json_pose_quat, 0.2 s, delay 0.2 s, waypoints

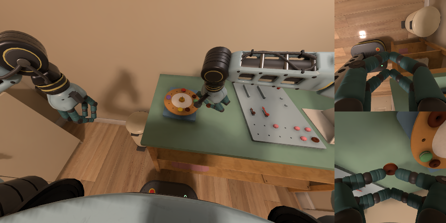R 468 -152 93, 27 -29 -92, 70 71 -2, 12, tips 19 -14 109, 19 15 109, -19 6 108, -19 -5 108. L 323 316 126, 0 -1 -100, 98 -17 0, 0, tips 18 5 130, 19 -8 130, -19 -7 130, -19 6 130. Base. Camera 127 9 455, 60 6 -80, 11 -99 0
{"right": {"position": [0.468, -0.152, 0.093], "rotation": [0.182, 0.371, 0.907, -0.083], "gripper": 0.012, "thumb": [0.019, -0.014, 0.109], "index": [0.019, 0.015, 0.109], "middle": [-0.019, 0.006, 0.108], "ring": [-0.019, -0.005, 0.108]}, "left": {"position": [0.323, 0.316, 0.126], "rotation": [0.004, 0.766, 0.643, -0.002], "gripper": 0.000, "thumb": [0.018, 0.005, 0.130], "index": [0.019, -0.008, 0.130], "middle": [-0.019, -0.007, 0.130], "ring": [-0.019, 0.006, 0.130]}, "base": [0.000, 0.000, 0.000]}

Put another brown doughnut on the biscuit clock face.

{"right": {"position": [0.495, -0.028, 0.093], "rotation": [0.187, 0.316, 0.928, -0.066], "gripper": 0.000, "thumb": [0.019, -0.007, 0.104], "index": [0.019, 0.004, 0.101], "middle": [-0.019, -0.002, 0.102], "ring": [-0.019, 0.003, 0.101]}, "left": {"rotation": [0.005, 0.766, 0.643, -0.002], "thumb": [0.018, 0.002, 0.129], "index": [0.019, -0.005, 0.130], "middle": [-0.019, -0.004, 0.129], "ring": [-0.019, 0.002, 0.129]}, "base": [0.000, 0.000, -0.001]}
